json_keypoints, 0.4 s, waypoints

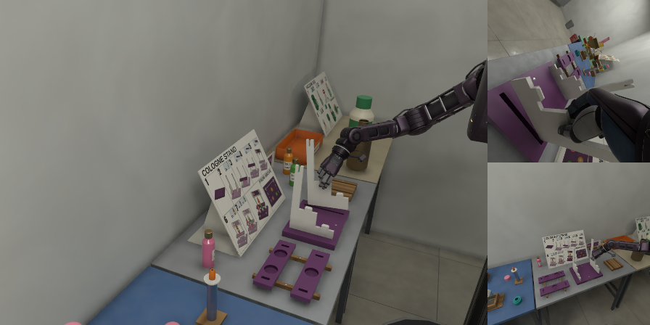R 529 5 123, 40 2 -92, -1 100 1, 4, tips 13 30 105, 20 47 105, 6 45 106, -8 35 47, -18 35 43. Base. Camera 267 1355 816, 36 -84 -42, -91 -41 4
{"arm": {"points": [481.0, 2.6, 233.1, 528.7, -7.3, 122.8, 528.3, 16.6, 123.1], "thumb": [13.3, 29.6, 104.8], "index": [19.9, 46.9, 105.5], "middle": [5.5, 45.3, 105.6], "ring": [-8.0, 35.4, 47.3], "little": [-18.4, 35.2, 42.6]}, "base": [0.0, 0.0, 0.000]}

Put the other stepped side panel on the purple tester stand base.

{"arm": {"points": [479.5, 4.5, 228.5, 529.4, -5.3, 119.3, 527.6, 14.6, 118.6], "thumb": [13.4, 39.1, 101.8], "index": [19.4, 43.7, 103.8], "middle": [5.4, 39.9, 102.8], "ring": [-8.1, 34.6, 48.0], "little": [-18.0, 34.3, 43.3]}, "base": [0.0, -0.1, 0.000]}
